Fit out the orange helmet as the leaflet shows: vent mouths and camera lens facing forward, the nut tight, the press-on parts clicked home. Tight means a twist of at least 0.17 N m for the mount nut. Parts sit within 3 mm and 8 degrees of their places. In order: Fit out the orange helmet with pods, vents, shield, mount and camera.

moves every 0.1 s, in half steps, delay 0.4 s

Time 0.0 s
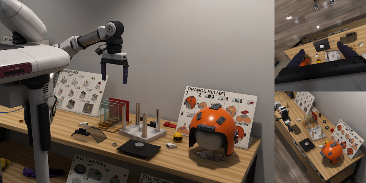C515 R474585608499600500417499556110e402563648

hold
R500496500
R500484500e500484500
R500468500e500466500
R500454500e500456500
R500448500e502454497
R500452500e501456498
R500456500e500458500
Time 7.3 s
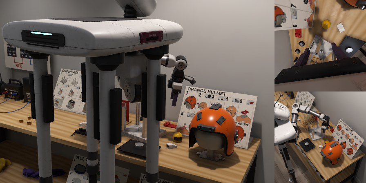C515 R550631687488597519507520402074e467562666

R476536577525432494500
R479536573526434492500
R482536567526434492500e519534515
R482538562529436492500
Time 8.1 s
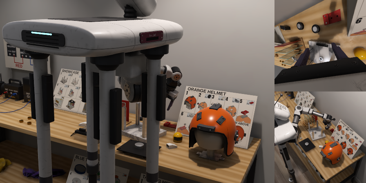C515 R539648720473591531586538465074e472571670

R492552537538440487500
R491556531538440484500
R493558525538444484500
R495554519535450484500
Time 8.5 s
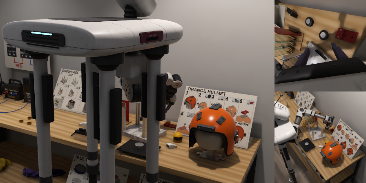C515 R536657731463585537593533517074e477579673

R497548513531458486500
R498528506520476490500
R502510501
R500500500
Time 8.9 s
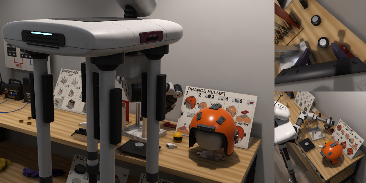C515 R534670737455579542579512561074e482590675

hold
R499502502
R494512511
R490524520
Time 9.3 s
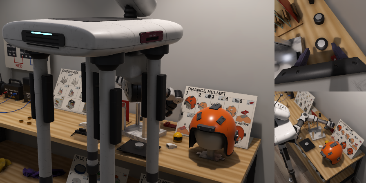C515 R533674739453576544569500573074e485596675

R486532522
R484532521
R483526515
R487518510
R492510507
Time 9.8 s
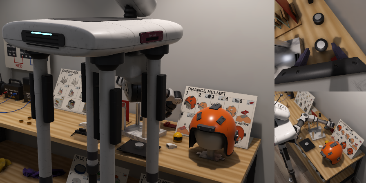C515 R532677741453577544569500572074e485598675

hold
hold
R500500500500500500460
R500500500500500500460
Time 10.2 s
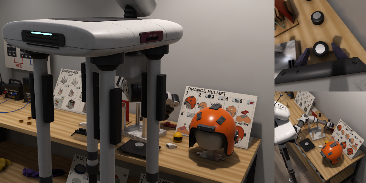C515 R529683744453577544569500572074e486601675

R500500500500500500460
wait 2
R500500500500500500460
R500500500500500500490
R500500500500500500490
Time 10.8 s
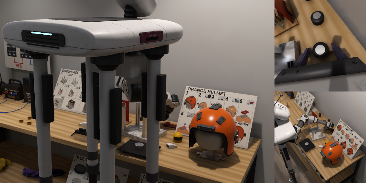C515 R529683745453577544569500572073e486601675

R500500500500500500490
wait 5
R500478500
R501454498500500497500
R510438490492498484500
R521436476485496471500
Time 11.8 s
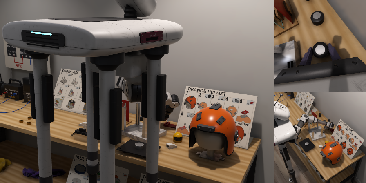C515 R529683745453577544569500572050e486601675

R532438459481494463500
R542444442481492460500
R551450428479490459500
R553454417478492460500
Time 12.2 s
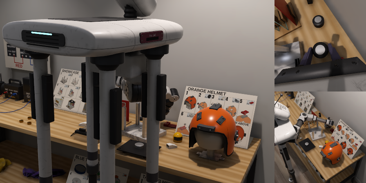C515 R530674743459581541568497573050e482597675

R554458407475492460500
R553462402475494460500
R553466399474494462500
R551466395474496462500
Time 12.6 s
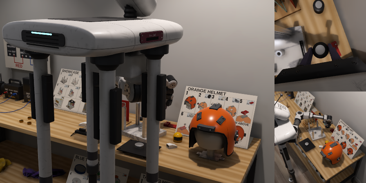C515 R539662730483595527562489578050e471594672

R545468393472498461500
R539468391472498461500
R533470392471498462500
R527470392470498464500
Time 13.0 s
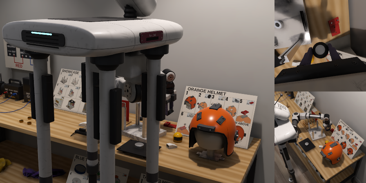C515 R550654709510599509555487582050e462597667

R519472393470500464500
R514472397470500464500e466576443
R507474402470500464500e469580436
R502476408470500467500e474576432
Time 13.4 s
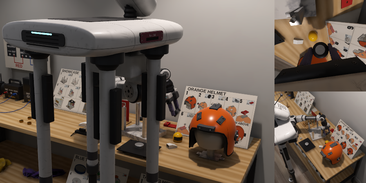C515 R557648689533594493551488585050e453607660

R497478422474500472500e479564436
R495482441479500479500e483550447
R496490466487500487500
hold
